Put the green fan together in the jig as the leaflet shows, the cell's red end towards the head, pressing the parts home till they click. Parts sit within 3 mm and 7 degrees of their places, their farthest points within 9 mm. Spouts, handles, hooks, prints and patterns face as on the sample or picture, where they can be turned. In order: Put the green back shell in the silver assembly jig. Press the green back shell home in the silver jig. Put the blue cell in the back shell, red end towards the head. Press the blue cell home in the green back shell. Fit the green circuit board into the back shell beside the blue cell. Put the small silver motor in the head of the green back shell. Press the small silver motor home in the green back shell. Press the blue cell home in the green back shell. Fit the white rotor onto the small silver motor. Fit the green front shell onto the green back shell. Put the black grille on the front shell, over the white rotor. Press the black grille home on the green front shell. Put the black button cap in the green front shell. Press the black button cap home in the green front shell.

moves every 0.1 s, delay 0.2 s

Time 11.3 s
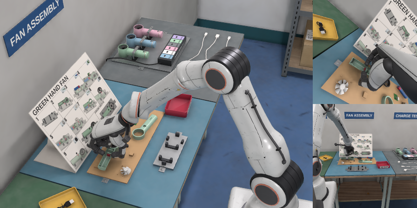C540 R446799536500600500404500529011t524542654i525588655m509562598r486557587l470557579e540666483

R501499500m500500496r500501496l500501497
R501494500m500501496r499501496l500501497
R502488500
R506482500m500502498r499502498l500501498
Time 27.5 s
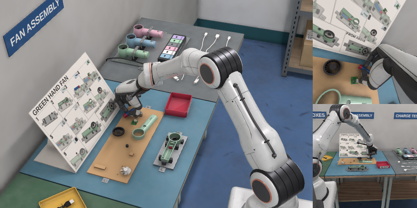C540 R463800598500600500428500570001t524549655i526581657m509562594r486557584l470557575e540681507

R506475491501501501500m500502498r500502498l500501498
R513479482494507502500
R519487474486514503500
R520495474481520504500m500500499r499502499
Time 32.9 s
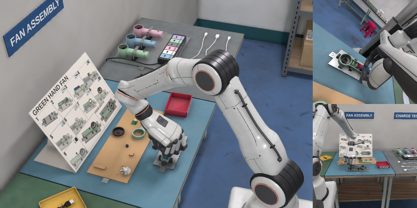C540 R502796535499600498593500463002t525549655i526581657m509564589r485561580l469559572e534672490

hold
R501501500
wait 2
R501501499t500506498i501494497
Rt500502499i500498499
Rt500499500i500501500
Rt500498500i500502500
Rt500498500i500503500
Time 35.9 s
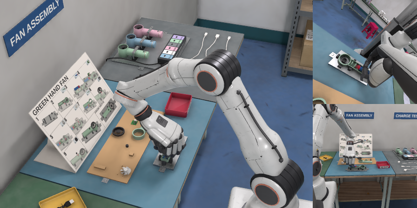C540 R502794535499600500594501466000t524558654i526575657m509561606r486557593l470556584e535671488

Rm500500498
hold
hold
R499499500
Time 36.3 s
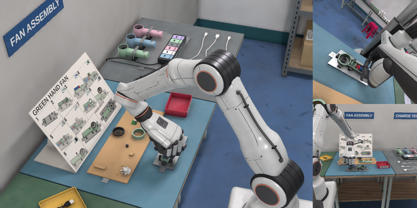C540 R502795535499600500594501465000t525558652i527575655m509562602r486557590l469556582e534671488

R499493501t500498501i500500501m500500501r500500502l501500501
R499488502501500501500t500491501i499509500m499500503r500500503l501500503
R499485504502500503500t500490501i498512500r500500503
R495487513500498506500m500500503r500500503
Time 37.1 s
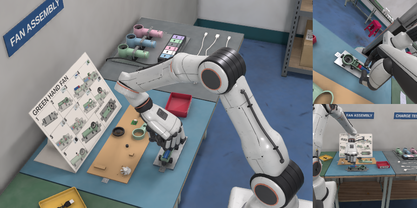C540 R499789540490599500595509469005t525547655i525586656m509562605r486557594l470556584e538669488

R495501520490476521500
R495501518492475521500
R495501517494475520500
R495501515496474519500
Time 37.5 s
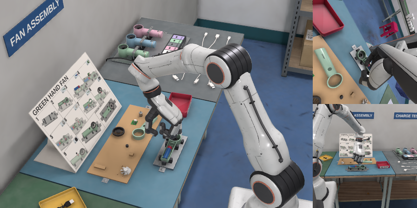C540 R494789549466591475594534495006t525547655i525587656m509562605r486557594l470556584e543669493

R495501515498473519500
R494500514500473519500
R494501513502473519500
R494501512504473518500
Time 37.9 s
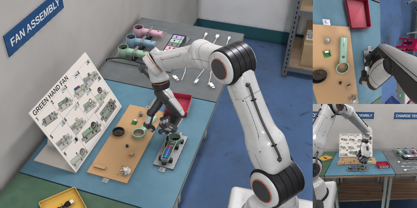C540 R491789556457577452576559526006t525547655i525587656m509562605r486557594l470556584e546671498

R493500512506473517500
R493499512507472516500
R493499511509472515500
R493499510510472514500
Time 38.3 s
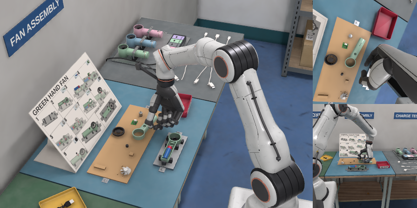C540 R488789561462568437541573554006t525547655i525587656m509562605r486557594l470556585e549672502

R492498509511472513500
R492498509513473512500
R492497509514473512500
R492497508515473511500
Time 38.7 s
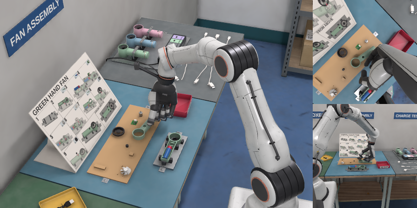C540 R485789565477570433498569572006t525547655i525587656m509562605r486557594l470556585e549674504

R492497508516473510500
R491497507517473509500
R491497508518474507500
R491498508519474506500
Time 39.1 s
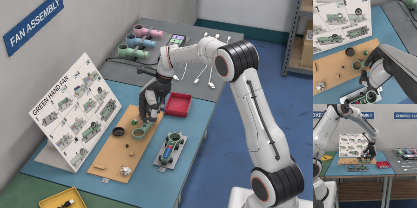C540 R482789570492581442457549575006t525547655i525587656m509562605r486557594l470556585e550673504

R491498508519474506500
R490499509519474504500
R489501512520475503500
R487504515519478502500
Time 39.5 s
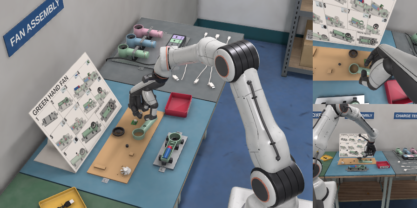C540 R479789576503594466425525561006t525547655i525587656m509562605r486557594l470556585e550672502

R487506519516482502500
R489507518510490502500
R492506514
R495503508501500501500
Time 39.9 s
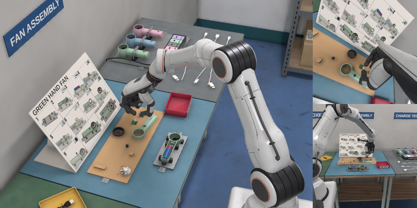C540 R474791585508600494408509537006t525547655i525587656m509562605r486557594l470556585e547674503

hold
R500499499
R501499499
hold
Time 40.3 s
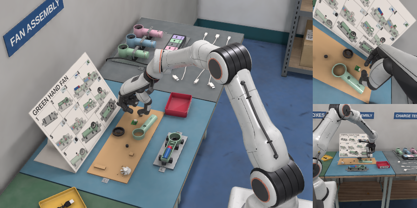C540 R471793589507600498406507535006t525547655i525587656m509562605r486557594l470556585e546677506

hold
hold
R499504496
R498509494
R499513495
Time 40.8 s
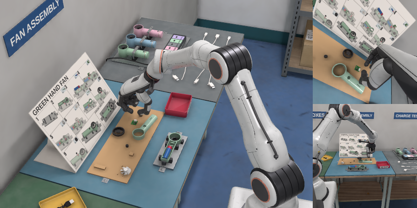C540 R471793589506600498407507535006t525547655i525587656m509562605r486557594l470556584e546677506

R500513497501500500500
R500511497
R500507498
R500503499
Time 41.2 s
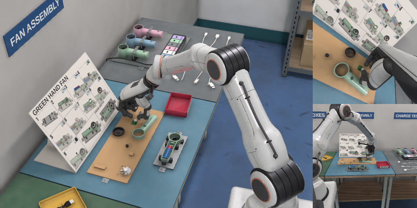C540 R470799588507600498407507535006t525547655i525587656m509562605r486557594l470556585e545678507

hold
R501498499
Rt500504500i500498500
Rt500506500i501495501
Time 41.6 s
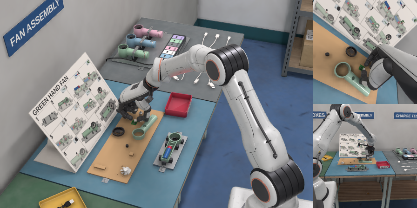C540 R470800587507600498407507535006t525547655i525587656m509562605r486557594l470556585e544679507

hold
Rt500504500i501495500
Ri500494500
Rt500503500i500494500
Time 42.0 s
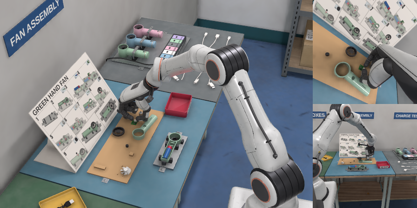C540 R470800588506600498407507535000t525552655i526583657m509562605r486557594l470556585e544679507

Rt500503500i500494500
Rt500501499i500498498
Rt501503497i501496496m500500498r500500497l500500498
Rt501505496i502494495m500500495r500500496l501500496
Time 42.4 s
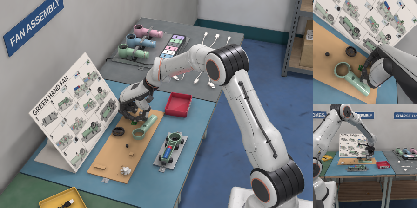C540 R470800588506600498407507535000t524553656i526578658m509561605r486557594l470556585e544679507

Ri501494497r500500496
Rt500507497m500500495r500500496l501501496
Rm500500496r500500496l501501496
Rm500500496r500501496
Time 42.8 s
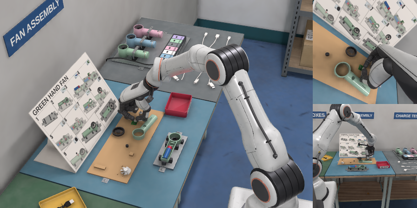C540 R470800588506600498407507535000t525553655i526578657m509561600r486557590l470556581e544679507

Rm500500496r500501496l500501497
R501498499m500500496r500501496l500501497
R501493499m500500496r500501496l500501497
R501486499m500500496r499501497l500501497
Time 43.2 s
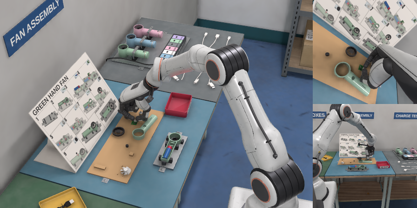C540 R470800588507600498407507535000t524553655i526579657m509562595r486557585l470557576e544679507

R503478496
R509474491m500502498r499502498l500501498
R519480480500501500500
R528489470500502500500
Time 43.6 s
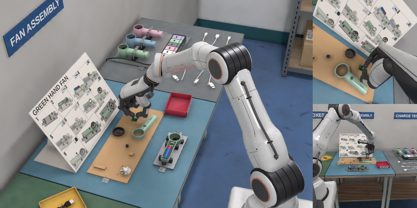C540 R471794587506600499407506535000t524553655i526579657m509562591r486558581l469559573e545676505

R535495463500502500500m500501499r500502499
R538498461499502500500
R539500460499502500500
R538500461499502499500
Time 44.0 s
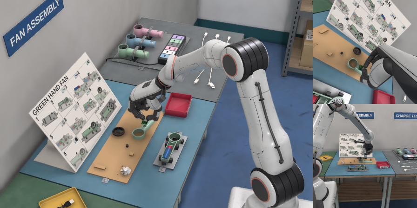C540 R484789574505600500408505538000t524553655i526579657m509564589r486560580l469559572e553666495

R535500463499502499500
R530500468
R526501473
R520501480499500499500
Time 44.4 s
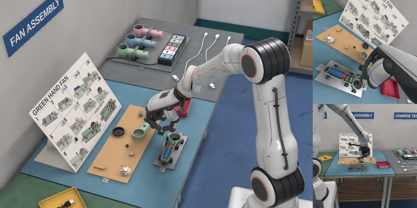C540 R499789558505600499409504541000t524553655i526579657m509564589r486561580l469559572e563658481

R514503485
R509505491
R505504496
R502502498
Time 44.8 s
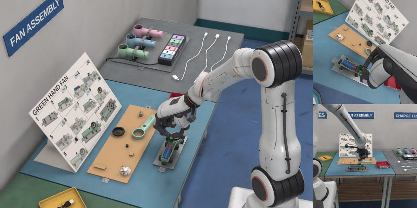C540 R507790550505600499409505541000t524553655i526579657m509564589r486561580l469559572e568655473

hold
hold
hold
hold
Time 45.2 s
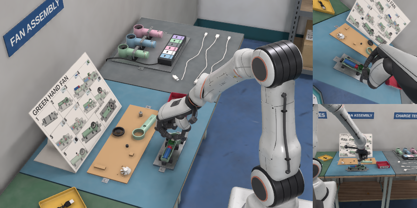C540 R507791549505600499409505541000t524553655i526579657m509564589r486561580l469559572e568655473

hold
hold
hold
R500500500
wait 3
R500502500500503500500
R501504500501505501500
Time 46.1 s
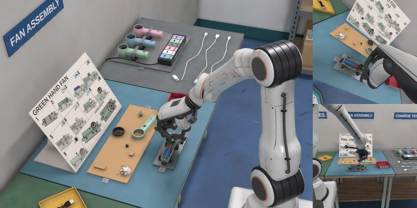C540 R507791550506600499409506541000t524553655i526579657m509564589r486561580l469559572e568655474

R501504499
R501503500500501500500
R500503499
R500503499
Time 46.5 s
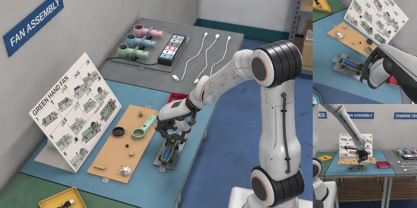C540 R507793550505600499411505545000t524553655i526579657m509564589r486561580l469559572e568655473

hold
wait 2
Rt501503498i501497498
Rt500501500i500499500
Rt500499500i500501500
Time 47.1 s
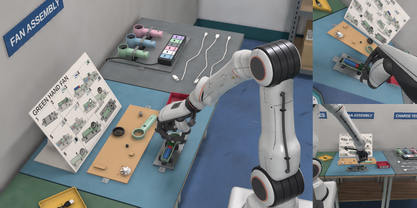C540 R507794550505600498411505545000t524553655i526579657m509564589r486561580l469559572e567655475

Rt500498500i500502500
Rt500497500i500503500
Rt500497500i499505500m500498506r500497504l501498505
Rm500497510r500496505l500498505
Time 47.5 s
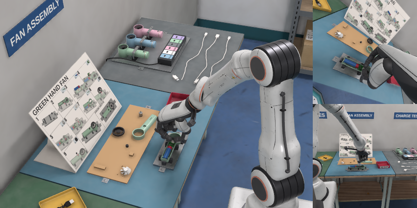C540 R507794550505600499411505545000t524552655i526580657m509564589r486561580l469559572e567655474

Rm500497511r500499507l501498508
Ri500500499m500497506r500499505l501499506
Rm500499504l500500504
R499497501t500496500i500503499m500500503r500500503l500500502
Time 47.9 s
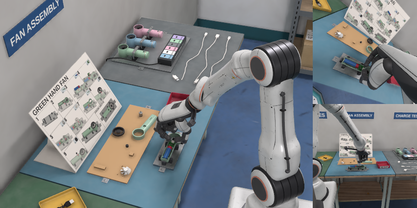C540 R507794550505600498411505545002t524550655i525585657m509561599r486558586l469557579e567655474

R498492504r500500503l500500503
R494490509m500501502r500500503l501500502
R489493517m500501502r500500503l501500502
R484497524501499500500r500500503l501499501
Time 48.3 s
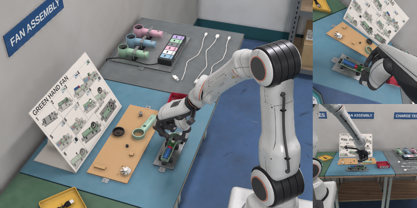C540 R507792551505600499411505545006t524546655i525587656m509560603r486558590l469556583e567655474

R480499531501498501500m499501502
R478499534501497502500
R475499539501497502500m500501501
R474499541501497502500
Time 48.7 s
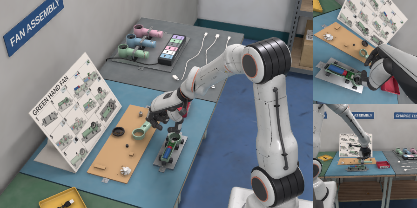C540 R499791562505600499410505543008t524545655i525588656m509561605r486557594l470555585e563658481

R473500541501497503500
R475500539501497503500
R476499537502497502500
R479498533502498502500
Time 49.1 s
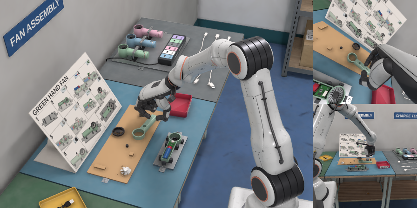C540 R488791580502600499408503538008t524545655i525588656m509562605r486557594l470555585e556665495

R482499527502498502500
R485499522
R488499517501500502500
R493498512
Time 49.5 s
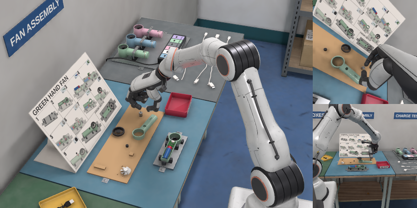C540 R479791593501600500406501535008t524545655i525588656m509562605r486557594l470555585e551674506

R498498505
hold
R500499499
hold
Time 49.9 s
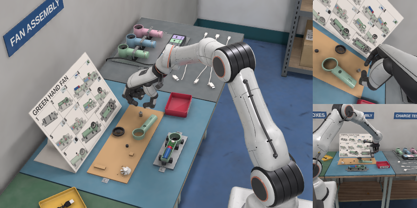C540 R476791598500600500406500535008t524545655i525588656m509562605r486557594l470555585e549678509

hold
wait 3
R501498498
hold
hold
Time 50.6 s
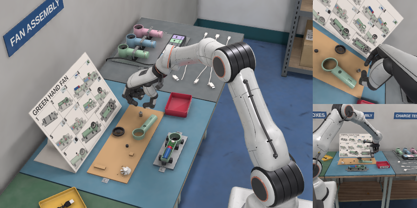C540 R476791598500600501406500535008t524545655i525588656m509562605r486557594l470555585e549678509

R501498499
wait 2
R500504497
R499510495
R498513494
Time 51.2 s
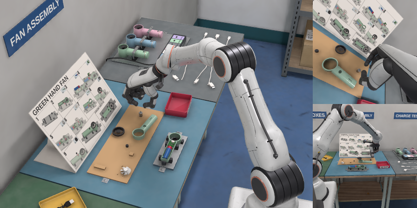C540 R476791598500600501406500535008t524545655i525588656m509562605r486557594l470555585e549678509

R499513496
R500511498
R501507499
hold
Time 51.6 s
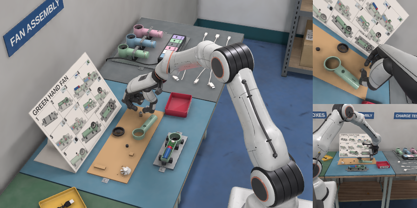C540 R475797596500600501406500535008t524545655i525588656m509562605r486557594l470555585e548679510

hold
hold
Rt500505500i500495500
hold
Ri500495500
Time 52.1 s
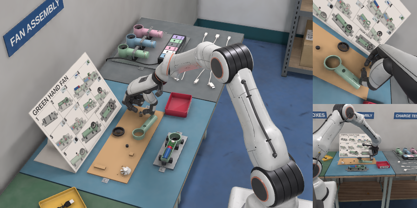C540 R475798596500600501406500535008t524546655i525588656m509562605r486557594l470555585e548680511

Rt500503500i500495500
Ri501495500
Rt500503500i501495500
Rt500499500i500499500
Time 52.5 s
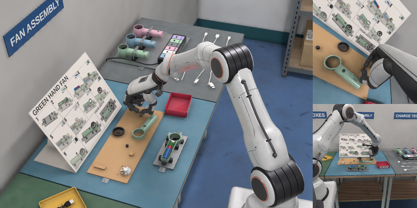C540 R475798596500600501406500535000t524551655i526581657m509562605r486557594l470555585e548680511

Rt500502498i500498498m500500499r500500499l500500499
Rt501504497i501496497m500500496r500500496l500501497
Rt501506497i501495497m500499495l501501496
Rm500500495r500500496l501501496
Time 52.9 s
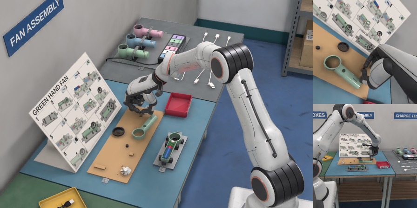C540 R475798596500600501406500535000t524551655i526580657m509562605r486557593l470555584e548680511

Ri501494497m500500495r500500496l501501496
Rm500500495r500500496
Rm500500496r500501496l500501497
Rm500500496r500501496l500501497
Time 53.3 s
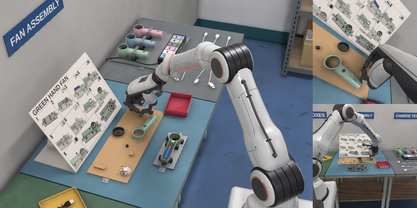C540 R475798596500600501406500535000t524551655i526580657m509562598r486557587l470557579e548680511

R500496499m500500496r500501496l500501497
R501491499m500500496r499501496l500501497
R501483498
R503477497m500502498r499502498l500501498
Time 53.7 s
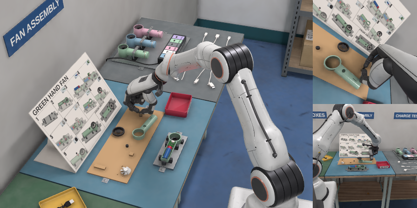C540 R475797596500600501406500535000t524551655i526580657m509562593r486558583l470558575e548680511

R508476490
R517480480
R525487471m500501499r500502499
R531493465500499500500
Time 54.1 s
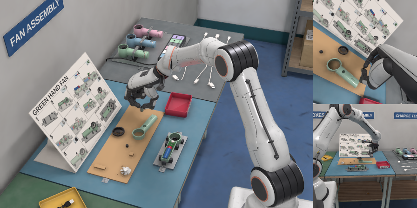C540 R478789593500600501406499535000t524551655i526580657m509563590r486560580l469559573e550675507

R533498461
R533500461
R533500461
R532500462
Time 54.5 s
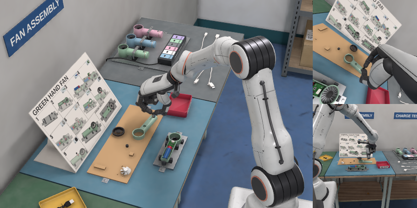C540 R491786579499600502406498535000t524551655i526580657m509564589r486561580l469559572e558665495

R530500465498499499500
R526502470
R521507476
R515512483
